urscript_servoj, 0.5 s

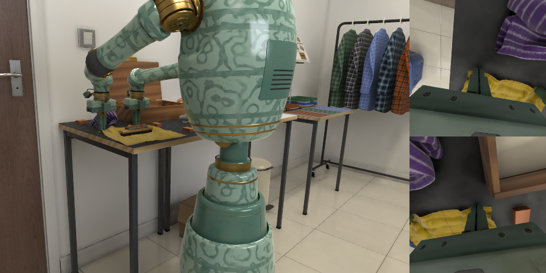R joints 68 -7 -77 35 86 -89 -112, 558 -4 813, 3 1 -100, 1 -100 -1, 2. L joints 64 17 -70 56 87 -93 -116, 573 162 814, 4 -1 -100, -1 -100 1, 1. Torso joints 359. Base. Camera -625 868 1094, 64 -73 -22, -75 -67 4
servoj([1.1888, -0.1284, -1.3378, 0.6045, 1.5050, -1.5604, -1.9552]) # right
rq_move(251) # right
servoj([1.1173, 0.2996, -1.2288, 0.9710, 1.5115, -1.6269, -2.0327]) # left
rq_move(252) # left
set_torso([0.359])
set_base([0.000, 0.000, 0.0000])

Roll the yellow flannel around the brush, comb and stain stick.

servoj([1.1825, -0.0048, -1.3774, 0.9017, 1.4476, -1.5967, -1.7638]) # right
rq_move(248) # right
servoj([1.1031, 0.3923, -1.2436, 1.1821, 1.4538, -1.6241, -1.9071]) # left
rq_move(249) # left
set_base([0.000, 0.000, -0.0002])
